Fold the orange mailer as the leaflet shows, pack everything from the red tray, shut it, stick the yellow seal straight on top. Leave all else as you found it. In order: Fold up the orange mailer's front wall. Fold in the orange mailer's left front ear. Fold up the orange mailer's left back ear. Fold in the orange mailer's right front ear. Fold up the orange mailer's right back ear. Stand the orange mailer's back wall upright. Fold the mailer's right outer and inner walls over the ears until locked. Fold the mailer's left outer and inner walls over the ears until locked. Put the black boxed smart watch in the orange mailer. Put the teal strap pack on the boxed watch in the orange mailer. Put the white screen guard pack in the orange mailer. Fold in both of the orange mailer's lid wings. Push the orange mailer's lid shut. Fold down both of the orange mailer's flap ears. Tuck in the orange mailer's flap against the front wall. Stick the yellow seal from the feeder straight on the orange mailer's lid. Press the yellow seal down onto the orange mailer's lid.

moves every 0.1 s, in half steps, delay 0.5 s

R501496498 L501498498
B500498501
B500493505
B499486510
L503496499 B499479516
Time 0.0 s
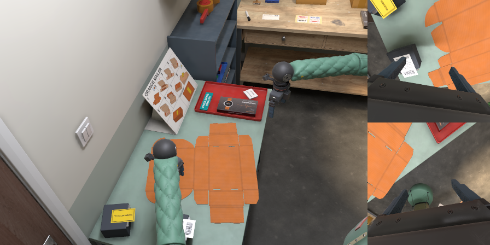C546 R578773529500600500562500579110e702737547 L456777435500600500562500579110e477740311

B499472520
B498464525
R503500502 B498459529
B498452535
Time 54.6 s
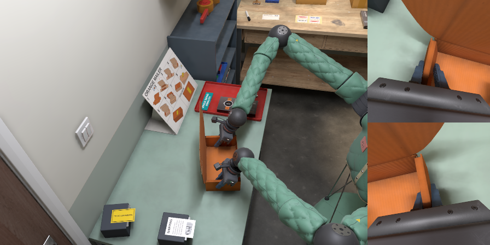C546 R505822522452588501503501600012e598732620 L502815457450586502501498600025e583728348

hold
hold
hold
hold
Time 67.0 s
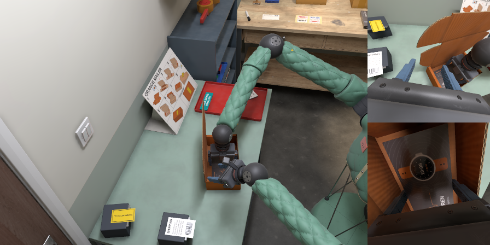C546 R511822490500600500600500496110e581723587 L499772444436558550561499579065e609737314

R492466595500506500490e527506556
R485492615498506499500e525520564
R483498618500508500495e524524561
R484498616500508500500e525524559
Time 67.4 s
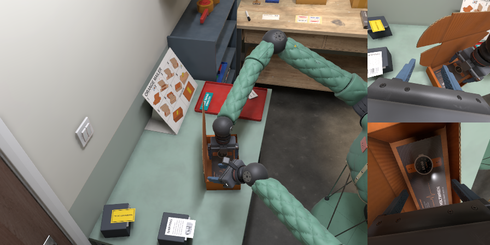C546 R512807491500600500600500496110e585716589 L499772444436558550561499579065e609737314

R486498613500508500495e524524554
R485500615500506500500e523526551
R484500616502506501496
R484500616502508501500
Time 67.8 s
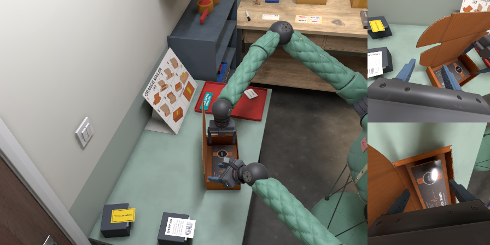C546 R511798511500600500600500492095e595715605 L499772444436559550561499579065e608738314

R484502616500508500495
R484502614500508500500
R484500616500506500495
R484498614502506501500
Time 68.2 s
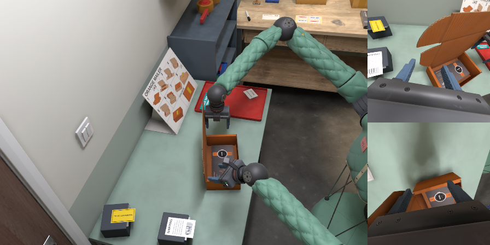C546 R507798535500600500599500487086e603719618 L500772444436558550561499579065e609738314

R485500615502508501496e510556538
R485500615501508498500e509556536
R485502615500508500495e508540526
R484500614502508501500e506526517
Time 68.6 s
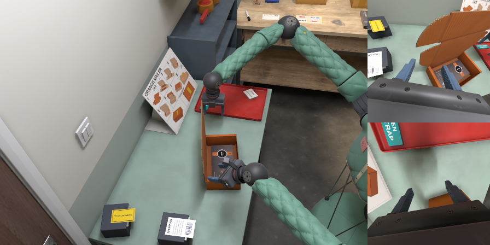C546 R504799556500600500598500481081e608724627 L499772444436559550561499579065e609738314

R486508606502506501500e502524513
R490534580500504500500e493528508
R494558550e485534502
R497548524502502501500e483524497
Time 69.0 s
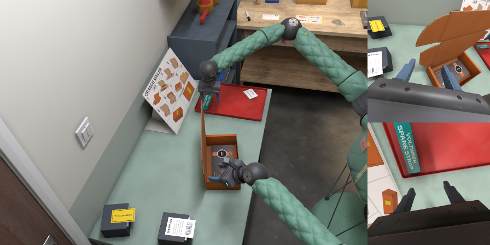C546 R500799580500600500597500477072e614733637 L500772444436559550561499579065e609738314

R499522509
hold
hold
hold
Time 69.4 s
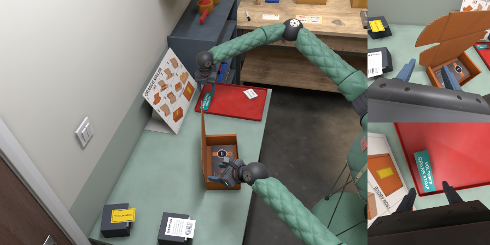C546 R497805603500600499596500472067e618740642 L500772444436559550561499579065e609738314

R503498499
hold
hold
R502494497
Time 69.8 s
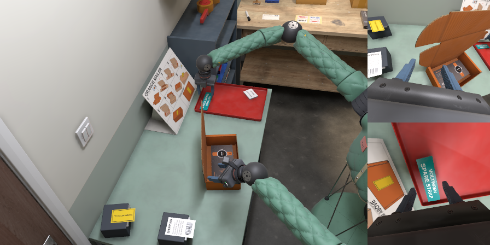C546 R496810606500600500596500471067e618741643 L499772444436559550561499579065e609738314

R501494494
hold
hold
hold
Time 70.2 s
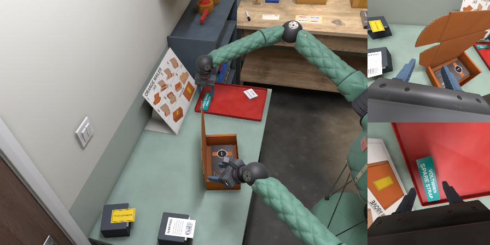C546 R496810606500600500596500471067e618741643 L499772444436559550561499579065e609738314

R503530495
R503560490500502500500
R501562494
R501542498
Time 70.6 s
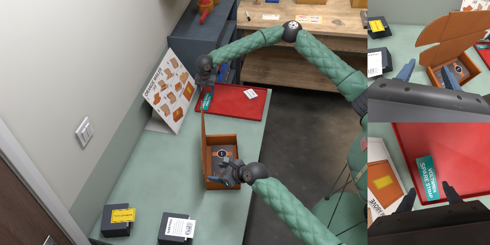C546 R496810605500600500596500471067e618741642 L499772444436559550561499579065e609738314

R503522499
R504510498
hold
hold
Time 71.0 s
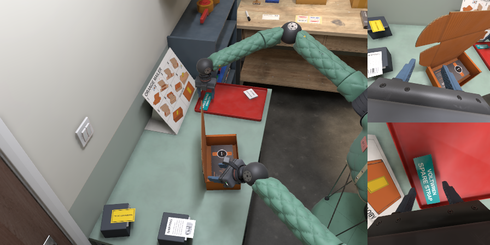C546 R497816604500600500596500471067e617743643 L500772444436559550561499579065e609738314

R501496498500500500474
hold
hold
hold
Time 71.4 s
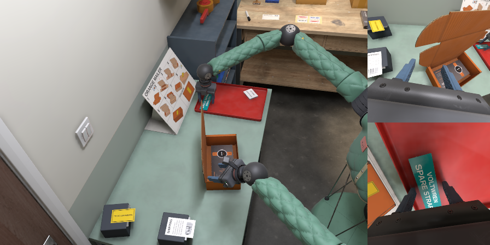C546 R496823604500600500596500470067e616746643 L499772444436559550561499579065e609738314

R503488499
R503450499500500500496e489482487
R502406497e496464484
R504386486
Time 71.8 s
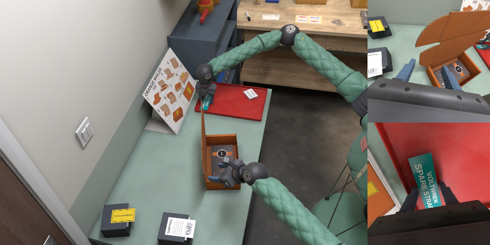C546 R496824604500600500596500470044e616746643 L499772444436559550561499579065e609738314

R508394470501498498500
R511426439501496498500
R516462407500494500500e472476469
R519486390500492500500e467480466
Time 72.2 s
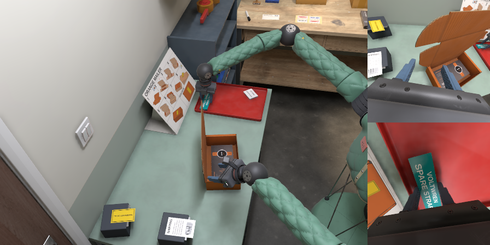C546 R496817604500600500596500470044e617742642 L499772445436559550561499579065e609738314

R521492387500492500500e465484465
R520494388500492500500e461488463
R520494388500492500500e459486459
R522494389500492500500e457486456
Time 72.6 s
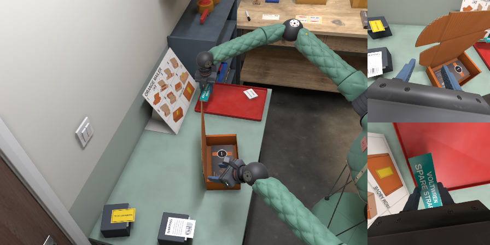C546 R498800598500600500596500472044e617737640 L500772444436559550561499579065e609738314

R522496385498492499500e456486453
R521496387498492499500e454488449
R521496391500494500500e455488447
R522494389499494502500e454490445
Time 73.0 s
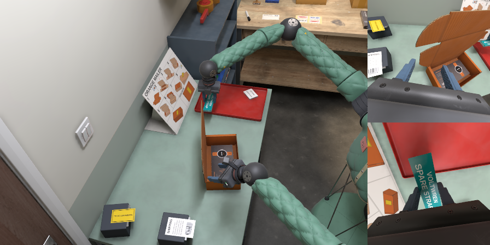C546 R502798572500600501598500478044e611731633 L499772444436559550561499579065e609738314

R522494389499492502500e453490442
R520494388498492499500e450490435
R520496388498492499500e449492433
R522496389500492500500e451492429
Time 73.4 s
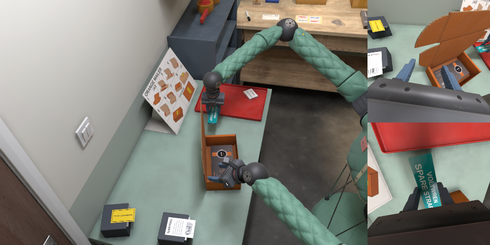C546 R505798551500600500599500483044e606727627 L499772444436559550561499579065e609738314

R520496393500492500500e454492428
R519494395500492500500e455494427
R519494406497494501500e458498433
R514496438497496501500
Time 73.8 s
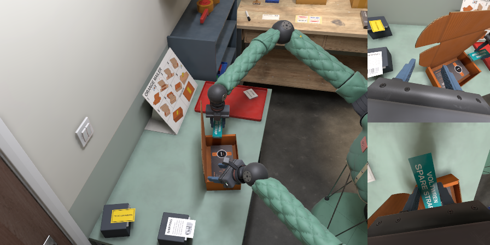C546 R509797527500600500599500488044e598723616 L499772444436559550561499579065e609738314

R507498472
R503498495
hold
hold
